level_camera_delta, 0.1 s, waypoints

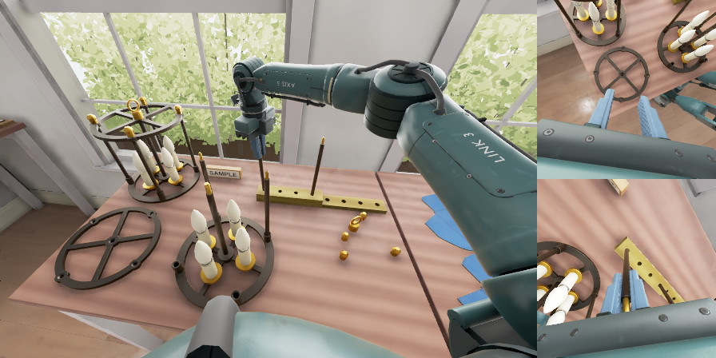R -26 322 489, 7 100 4, 60 -8 79, 11. L -512 163 245, 30 91 30, 72 -1 -69, 37. Base. Camera 517, 0 66 75, 100 0 0

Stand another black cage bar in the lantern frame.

R500489500500500500496 L499500500500501500500 B500500500
